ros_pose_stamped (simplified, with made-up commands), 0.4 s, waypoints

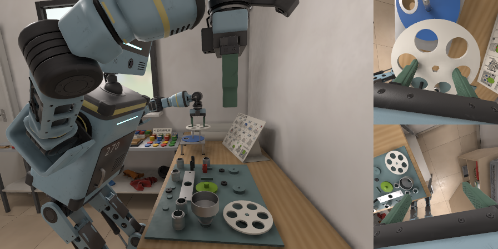R 569 -348 493, 0 0 -100, 0 -100 0, 110. L 370 600 225, 0 0 -100, 99 11 0, 73. Base. Camera 563 -689 517, -21 96 -21, 98 20 -4
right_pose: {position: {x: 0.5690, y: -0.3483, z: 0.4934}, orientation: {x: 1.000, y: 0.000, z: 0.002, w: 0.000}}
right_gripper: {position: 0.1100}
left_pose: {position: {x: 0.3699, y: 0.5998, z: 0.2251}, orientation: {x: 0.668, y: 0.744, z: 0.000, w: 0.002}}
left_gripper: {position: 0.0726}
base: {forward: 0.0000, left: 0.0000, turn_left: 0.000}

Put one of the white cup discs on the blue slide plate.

right_pose: {position: {x: 0.5690, y: -0.3484, z: 0.4937}, orientation: {x: 1.000, y: 0.000, z: 0.002, w: 0.000}}
left_pose: {position: {x: 0.3229, y: 0.6869, z: 0.2126}, orientation: {x: 0.667, y: 0.745, z: 0.001, w: 0.000}}
left_gripper: {position: 0.0628}
